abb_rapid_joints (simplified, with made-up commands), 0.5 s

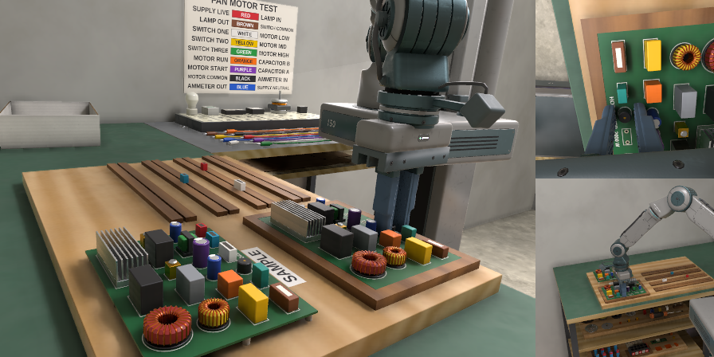R joints -37 53 19 86 -22 46 -33, 440 445 44, 0 -1 -100, 99 14 0, 20. Torso joints 538. Camera 785 785 216, -45 -86 -26, -89 45 6
MoveAbsJ [-37.0,53.0,19.5,85.6,-22.3,45.7,-32.8], v10, fine, tool0;
g_MoveTo 19.8;
Set_torso [538.1];

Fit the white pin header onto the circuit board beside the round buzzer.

MoveAbsJ [-34.0,47.7,21.0,87.8,-21.0,48.9,-35.2], v100, fine, tool0;
